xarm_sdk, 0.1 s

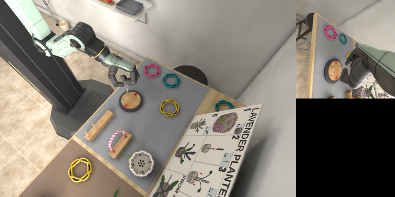R 524 -54 88, 22 -39 -89, 82 57 -5, 5, tips 22 39 129, 24 73 131, 8 52 89, -13 48 79. Camera 791 -397 700, -22 46 -86, 92 40 -2
arm.set_servo_cartesian([523.8, -53.5, 87.9, -176.5, 26.5, 126.7])
arm.set_gripper_position(33)
arm.move_thumb(22.2, 39.1, 129.0)
arm.move_index(23.8, 73.2, 130.9)
arm.move_middle(8.2, 52.3, 89.0)
arm.move_ring(-13.4, 48.4, 79.3)

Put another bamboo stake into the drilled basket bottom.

arm.set_servo_cartesian([515.8, -88.9, 108.8, -177.1, 26.6, 125.5])
arm.set_gripper_position(36)
arm.move_thumb(22.3, 39.2, 129.0)
arm.move_index(24.4, 73.1, 130.9)
arm.move_middle(8.2, 52.6, 88.3)
arm.move_ring(-13.4, 48.1, 79.5)
